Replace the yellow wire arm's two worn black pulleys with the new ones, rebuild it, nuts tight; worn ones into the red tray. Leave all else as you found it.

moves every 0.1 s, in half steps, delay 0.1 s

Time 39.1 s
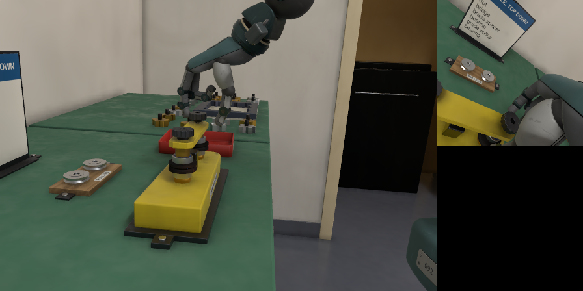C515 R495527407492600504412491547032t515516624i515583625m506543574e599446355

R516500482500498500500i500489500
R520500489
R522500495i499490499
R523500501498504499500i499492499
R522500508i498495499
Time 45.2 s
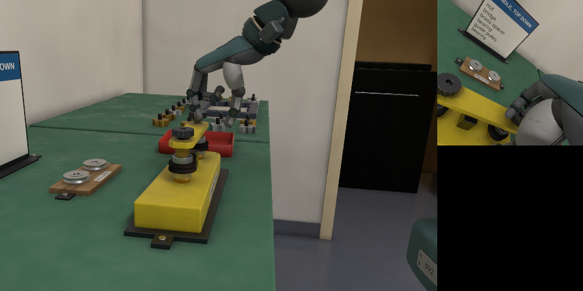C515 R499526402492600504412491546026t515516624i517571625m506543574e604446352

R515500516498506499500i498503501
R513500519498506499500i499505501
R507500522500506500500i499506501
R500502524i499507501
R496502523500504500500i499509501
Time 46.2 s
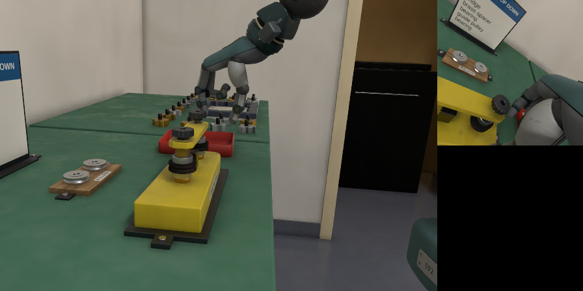C515 R500526411492600504415491552031t515516624i514580626m506543574e601446353

Ri501498500
Ri501495500
Ri501494500
Ri501494500
Ri501494500
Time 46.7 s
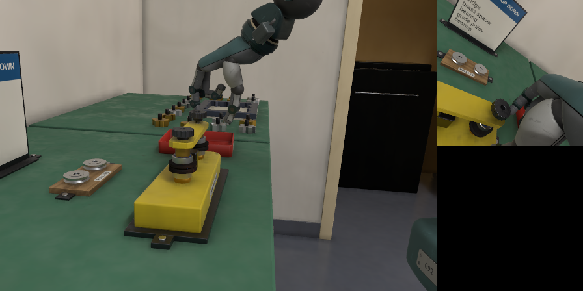C515 R499526411492600504415491552032t515516624i515581625m506543574e600446354

R498500499500498500500
R491500495i501494499
R484500494498496499500
R478498495498496496500
R478498495497496492500i501494500
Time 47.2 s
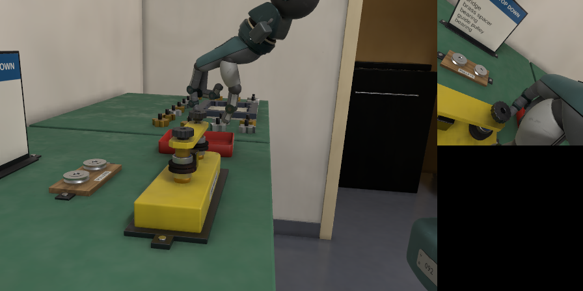C515 R497526411493600504415491551030t515516624i515579625m506543574e599446355

R477498496495496490500
R477498499494498489500
R486498501
Ri500502500
Ri500504500
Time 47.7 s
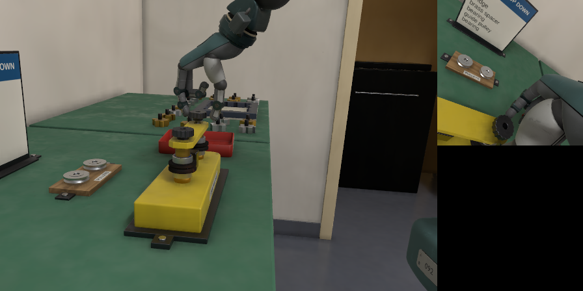C515 R492526411500600500413500549027t515516624i516573625m506543574e592446359

hold
Rt501505500i500496500
Ri500496500
Rt500505500i499496500
Rt500504500i500496500
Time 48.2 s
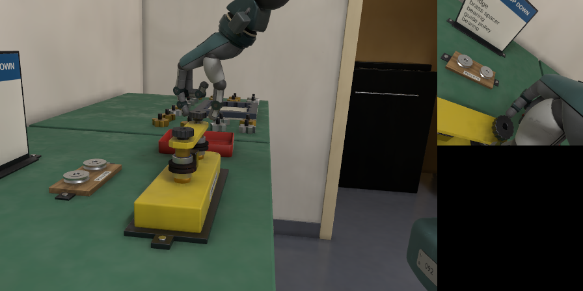C515 R492526411500600500413500549024t515519624i515573625m506543574e592446359

Rt500504500i500496500
Ri500496500
Rt500503500i500496500
Rt500503500i500501500
Rt500504500i500501500
Rt500501500
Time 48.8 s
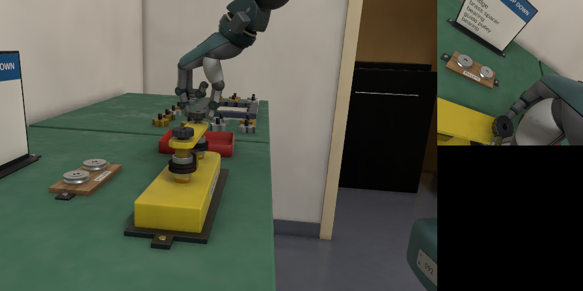C515 R492526411500600500413500549017t515525624i515570625m506543574e592446359

Rt500504499i501493499m500500499
Rt500509498i501486497m500500497
R498498499t501514496i502483495
R497486500t501514496i502485496m500500497
R490476505t501515496i502485496m500500497
R476480516m500500497
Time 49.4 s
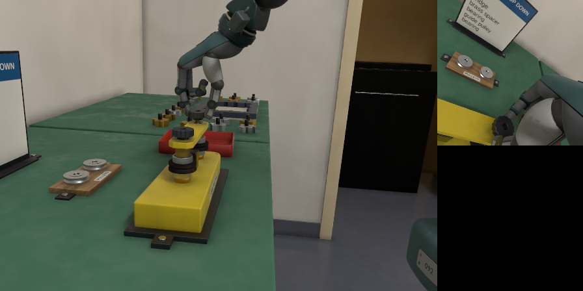C515 R492525411500600500413500549014t515527624i515567625m507543571e593446358

R457498526t502515496m500500497
R437518536m500500497
R428534541
R428552544m500500497
R432568542
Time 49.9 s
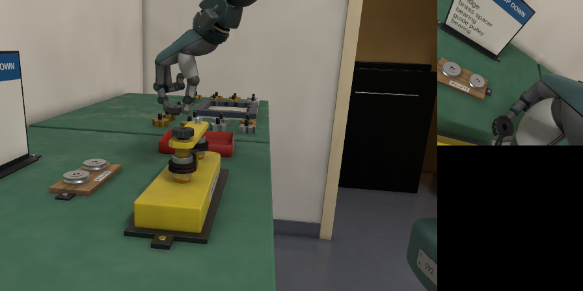C515 R479526418500600500413501549014t515527624i515567625m507544567e580448366

R442580534m500500497
R457586526
R473582516
R488572508t501515496m500501499
R496552502
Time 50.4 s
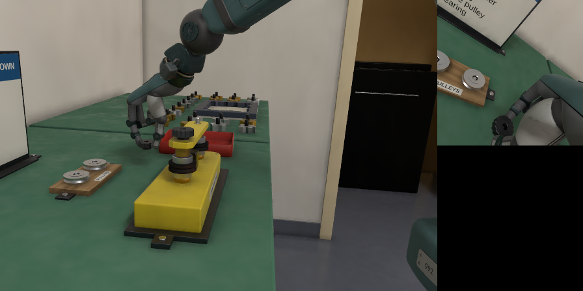C515 R466547426501600500413501549014t515527624i515567625m507544564e562456376

R500532500
R500516500
hold
hold
Rt501514496
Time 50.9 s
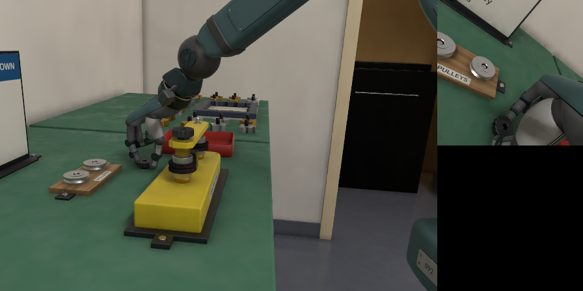C515 R465555426500600500413500549015t515527624i515567625m507544563e559458378

Rt500507499i501493499
Rt500499500i500501500
Rt500497500i500502500
Rt500496500i500504500
Rt500492500i500508500m500499503
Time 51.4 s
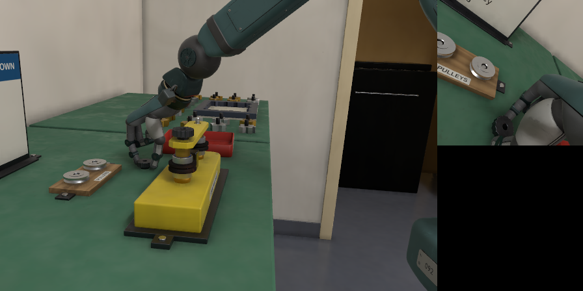C515 R465555426500600500413500549017t515525624i515569625m507544563e559458378

Rt500492500i500508500m500499506
Rt500494500i500505500m500500507
Rm500500506
Rm500500506
hold
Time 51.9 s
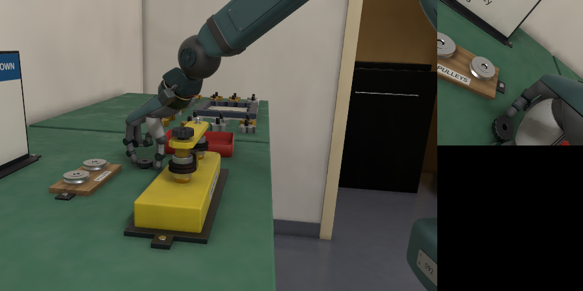C515 R465555426500600500413500549029t515517624i515577625m507544570e559458378

R500488500
R500470500
R506450490499502502500
R514434475496504505500
R524426457493506505500
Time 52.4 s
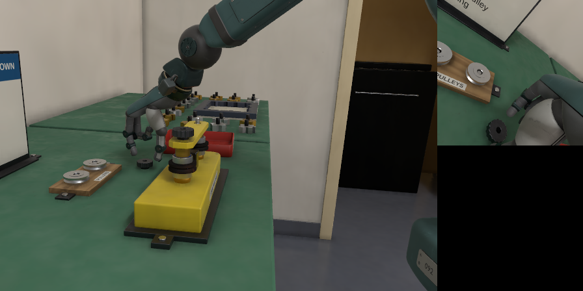C515 R466549426500600500413500550029t515516624i515577625m507543574e561457376

R531428442491510508500
R536434433488510508500
R540438426488510508500
R541446422487510510500
R541452419485510511500
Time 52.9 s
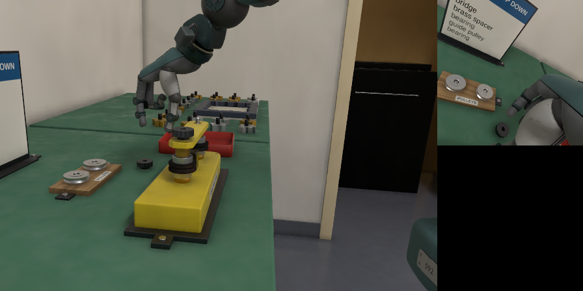C515 R474531410492599492418498557029t515516624i515577625m507543574e578449365

R543458416484510510500
R543464416484508507500
R539476420484506507500
R534492429486506507500
R524508447490504505500
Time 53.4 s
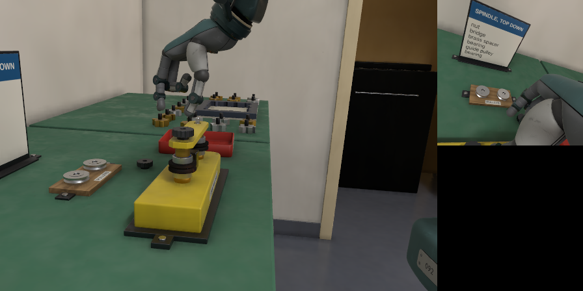C515 R485520389482596480423499564029t515516624i515577625m507543574e599446355

R513522469495502503500
R503532484497500500500
R501534493
R500526497
hold
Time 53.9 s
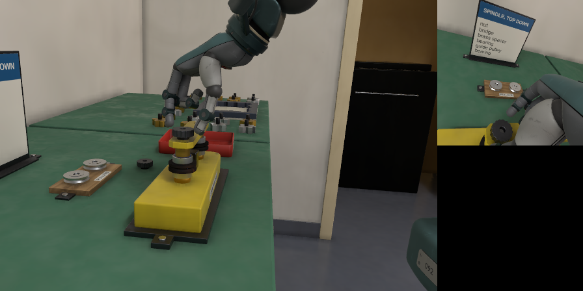C515 R489526381479595475424500565029t515516624i515577625m507543574e603446354

hold
R500500500
Rt500501500i500499500
Rt500505500i500495500
hold
Rt500505500i500495500
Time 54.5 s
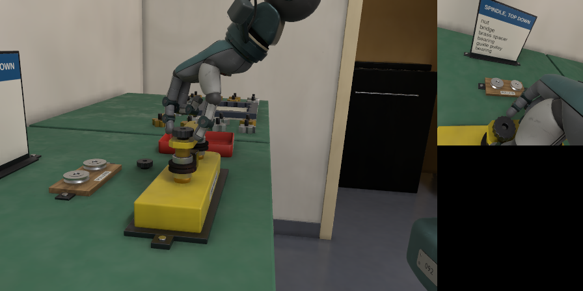C515 R489527381479595475424500565026t515518624i515574625m507543574e602446354

Rt500504500i500495500
Rt500503500i500495500
Rt500503500i500495500
Rt500504500i500499500
hold
Rt500504500
Rt501511498i502486497
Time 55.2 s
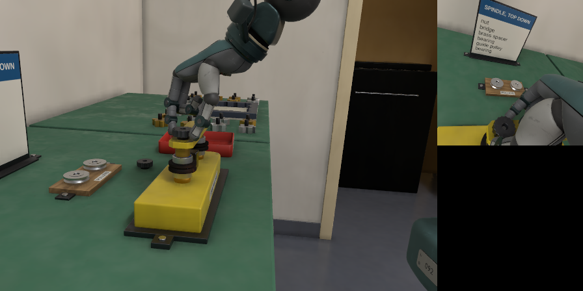C515 R489527381479595475424500565017t515525624i515570626m507543574e602446354

Rt503531488i506466486m500500497
Rt506547475i510452472
R498500499505494497500t506549471i511451468m500500497
R497498497513482490500t506550471i511451468m500500497
R495498496517472486500t505549471i511450468m500500497
R495498496519470487500m500500497
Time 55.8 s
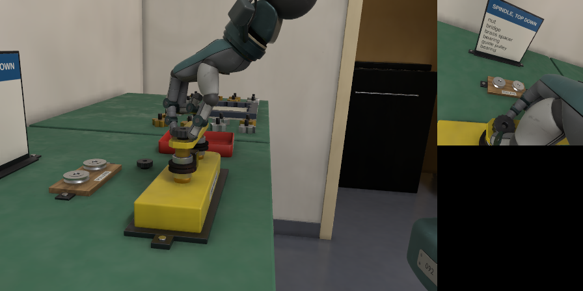C515 R489528381485597479419500558012t519529624i515568625m507544570e601446355

R494498495519470490500t502548471m500500497
R494498492519468490500
R494498495521468491500t499547472m500500497
R495498496521468491500
R497498495522468493500t498546473i511449468m500500497
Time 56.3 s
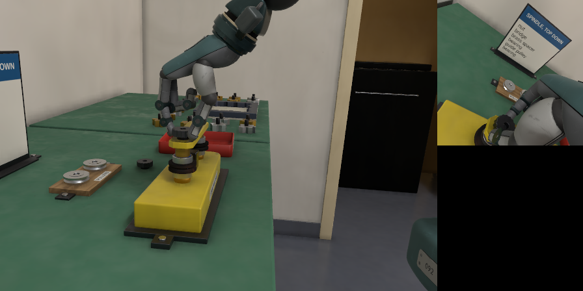C515 R489528381498600495406499534011t523530623i515568625m507544566e599446355

R497498495521468494500
R497498495522468495500
R498500493521466497500t493544474i511448467m500501499
R498500493523466498500
R498500493524466500500
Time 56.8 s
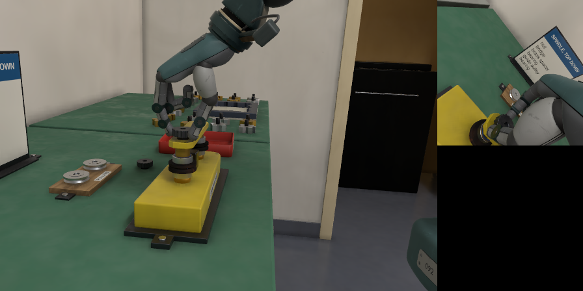C515 R489527381501599514400500506009t527533622i515569625m507544563e598446355

R498500493523468501500t490542475i511447466
R498502493524468502500
R498502493519476503500t489542475i511446465
R497502497509488502500
R494500500
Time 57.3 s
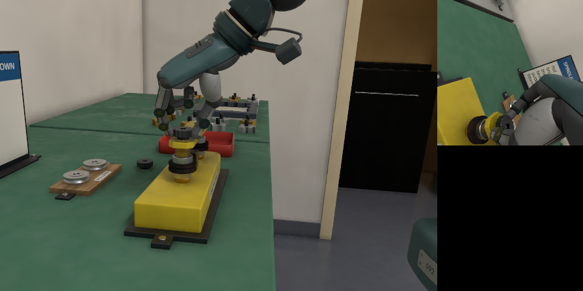C515 R489527380494595532402500481010t520533623i515569625m507545563e600446355

hold
Rt500543476i508449469
Rt499523491i503472490
Rt502501500i499501501
Rt503499500i500504501
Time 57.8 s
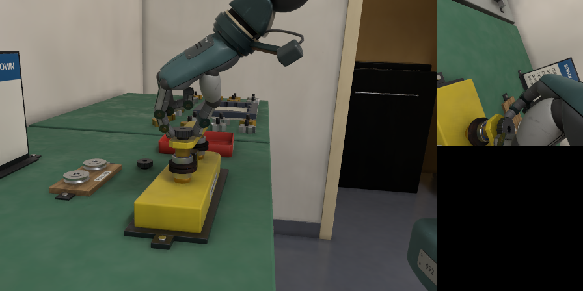C515 R489528379493595532402500481013t513528624i515567624m507545563e601446355

Rt502499499i501507500
Rt500488499i500512500m500499503
Rt499487499i500512500m500499507
Rt499488500i500505500m499499509
Rt500496501i500498501
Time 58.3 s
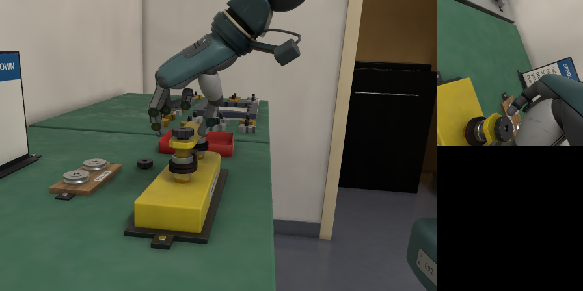C515 R488527380494595532402500481031t516517623i516580625m507543567e600446355

R504500498496506502500t500501501m499500505
R509502492486518504500m500500503
R513500490479526506500
R516500490476528506500
R516500490476528506500
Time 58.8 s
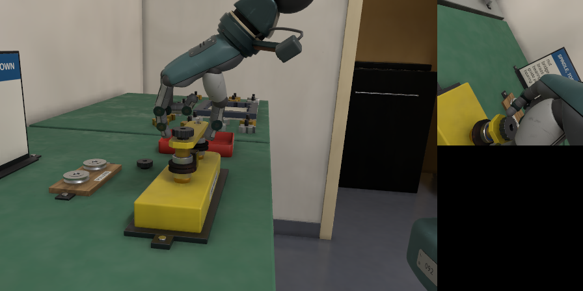C515 R490528378494597522400495494029t516516624i516577626m506543574e602446355

R515500492478526505500
R515500492479526506500i500499499
R516500490478526507500i500497499
R518500492483520504500i499495499
R521500497492510501500i499494499
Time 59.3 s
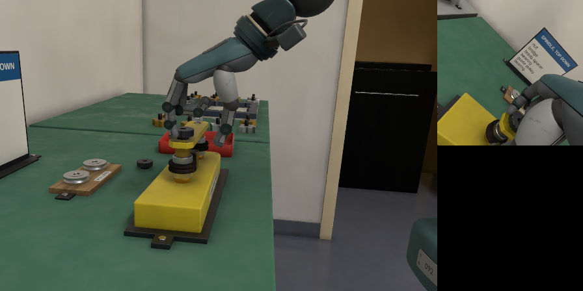C515 R494528375491600503402491520032t516516624i516581625m506543574e608446353

R520500504i499493499
R522500511500504500500
R518500518i498494500
R515500523500506500500i497497500
R508502525500506500500
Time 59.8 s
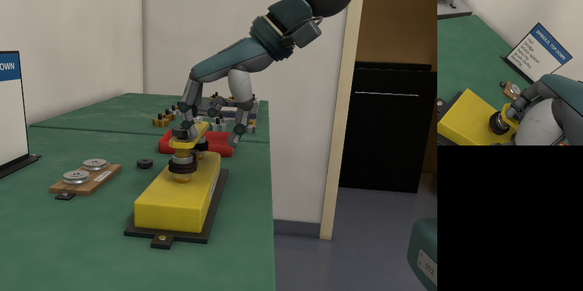C515 R499527376491600502403491524027t516516624i516572625m506543574e612447352

R505502525501506498500i498504500
R499502526501506498500i498506501
R492502525i498508501
R486502522500504500500i498510501
R482502518i499511501
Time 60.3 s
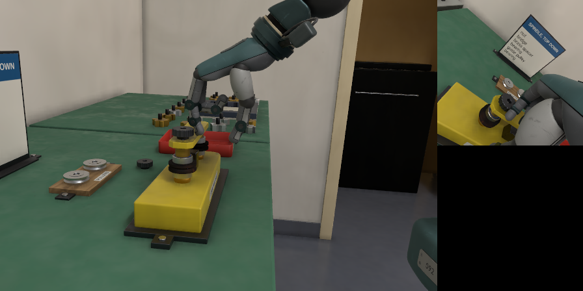C515 R499527381491600502405491529025t516516624i515569625m506543574e612447351

R478502510i499513501
R476500503501498498500i500512501
R477500496501496498500i500510500
R479500490i501505500
R484500488500494500500i501501500
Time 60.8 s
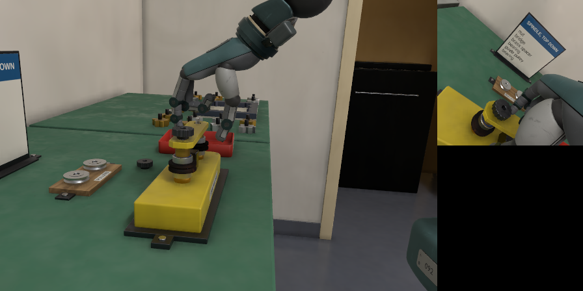C515 R494528382492600502405491529033t516516624i513584626m506543574e607446353

R487500484500494500500i502498500
R490500481500494500500i501494500
R497498479500494500500i501493500
R503498479500494500500i500492500
R507500480i501492500
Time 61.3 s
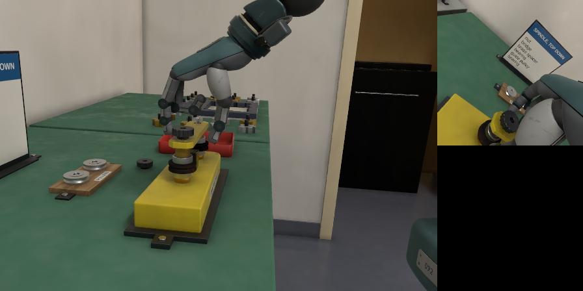C515 R492527378492600502403492524032t516516624i515583626m506543574e605446354

R513500482500496500500i501491499
R517500486i501490499
R521500491i500489499
R521500497i500490499
R521500503500502500500i499491499
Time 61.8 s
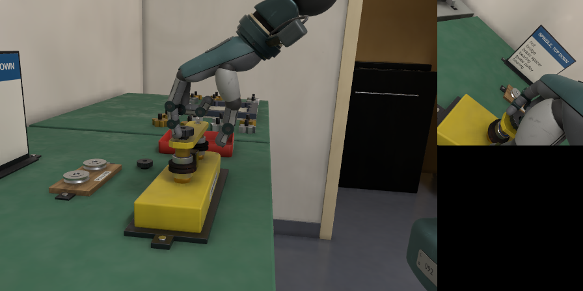C515 R495527374492600502403491522029t516516624i516577625m506543574e609446353

R521500510500504500500
R518500516500506500500i499499500
R514500520500506500500i499501500
R509500521500506500500i499504501
R503502524498506499500i498505501
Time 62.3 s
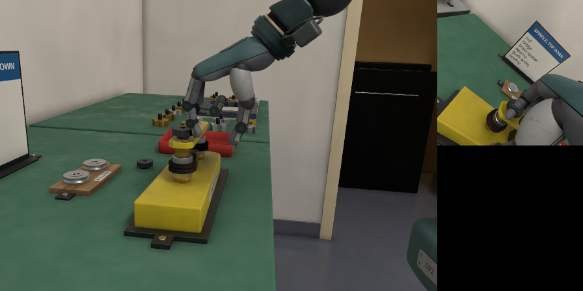C515 R499527377491600502404491525026t516516624i516570624m506543574e613447352

R498502524498506499500i498507501
R493502523500506500500i498509501
R487502521i499511501
R481502516i499512501
R478502510i499514501
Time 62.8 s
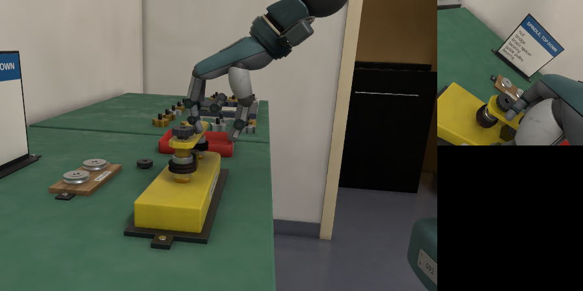C515 R499527382491600502405491529025t516516624i515569625m506543574e611447352

R475502505i499515501
R480502499i500512500
R490500497i502506500
Ri502498500
Ri501494500
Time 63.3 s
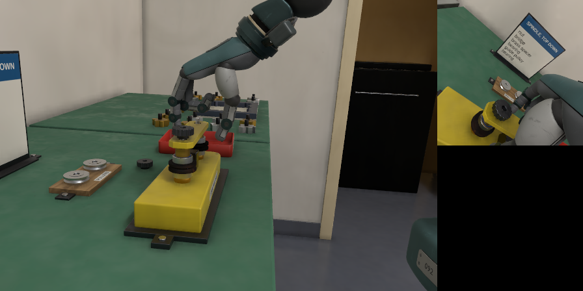C515 R495527383491600502405491529033t516516624i514585625m506543574e607446353

Ri500492500
R500500500i500492500
Ri501492500
Ri501492499
R498500496i501492499
R491500492500496500500
R488500487i502492499
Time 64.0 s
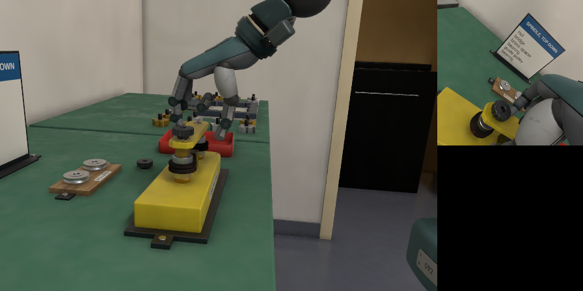C515 R494527383491600502405491529030t516516624i514579625m506543574e606446353

R489500480500494500500
R492500475500494500500i503492500
R497500473500494500500
R504500474500494500500i503489500
R510500477500494500500
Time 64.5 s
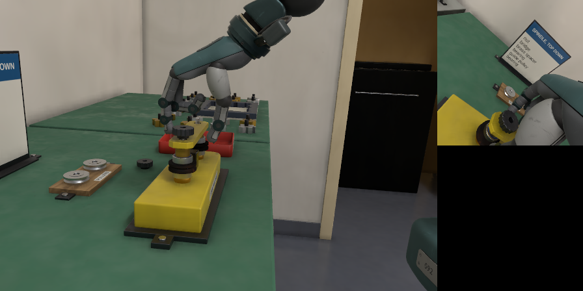C515 R491527379491600502404491525031t516516624i515581626m506543574e605446354

R514500480i501488499
R516500485498496499500i500488499
R519500490
R521500497500500500500i499492499
R521500503500502500500i499498499
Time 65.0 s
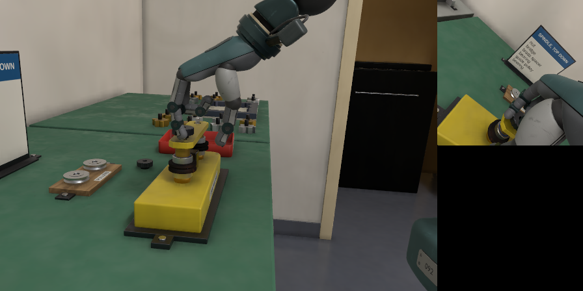C515 R495527374491600502403491522026t516516624i517570625m506543574e609446353

R519500508500504500500i498504500
R516500512498504499500i499508500
R511498515500504500500i499508501
R509500521500506500500i499508501
R503500524500506500500i498509501
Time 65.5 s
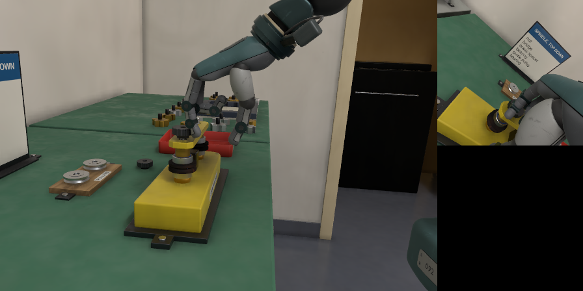C515 R499527377491600502404491525026t516516624i517571625m506543574e613447352

R498500524500506500500i498510501
R490500523500506500500i498512500
R485502521i498514500
R479502519i498515501
R477502512i498518501
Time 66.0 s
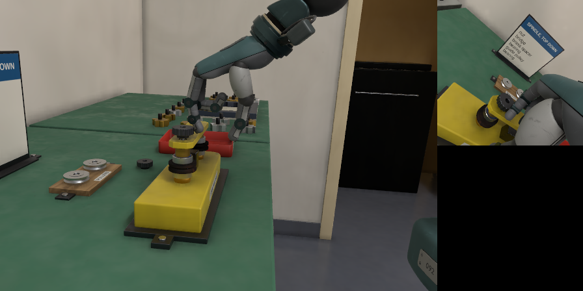C515 R499527382491600503405491529026t516516624i515570624m506543574e612447351

R475502505i499517501
R476500498
R480500493500496500500i501501500
R484500488500496500500i502492500
R487500484500496500500i501490500
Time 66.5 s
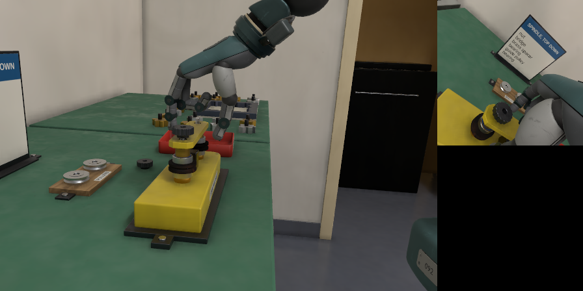C515 R493527382491600502404491528034t516516624i514587625m506543574e606446353

R493500481500494500500i501492500
R497500479500494500500i501494500
R501500477500494500500i501493500
R508500478i502492500
R513500482500496500500i501491499
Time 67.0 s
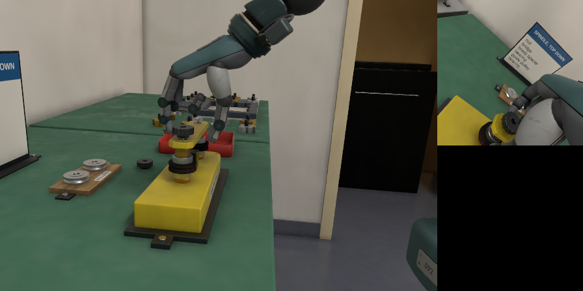C515 R492527377491600502403491523032t516516624i514582626m506543574e605446354

R516500485i501490499
R519500490i501490499
R522500495i500490499
R524500502498502499500
R522500508498504499500
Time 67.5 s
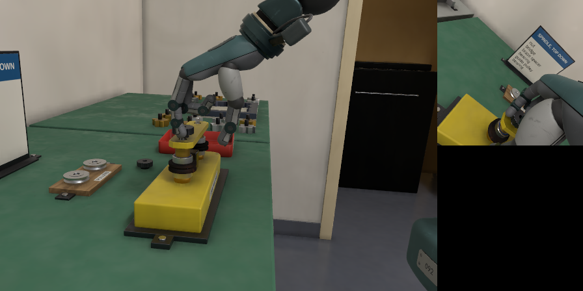C515 R496527374491600502403491522028t515516624i517574625m506543574e610447353

R518500516500506500500
R514500520500506500500i498500500
R509500521500506500500i498503501
R503500524500506500500i498505501
R499500526500506500500i499507501
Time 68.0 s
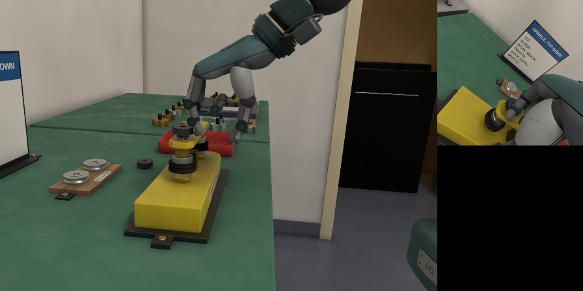C515 R500527378491600502404491526025t516516624i516569625m506543574e613447352

R493502523500506500500i498509501
R487502521i498511501
R483502517i498513501
R480502511i499515501
R478502505i500515501
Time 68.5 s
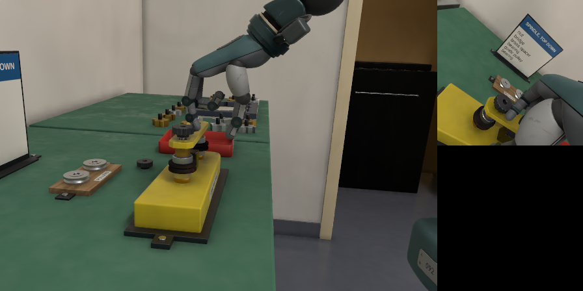C515 R498526383491600503405491529026t516516624i514571625m506543574e610447352

R480502499i501512500
R489500498
Ri501501500
Ri501495500
Ri500493500
Ri500493500
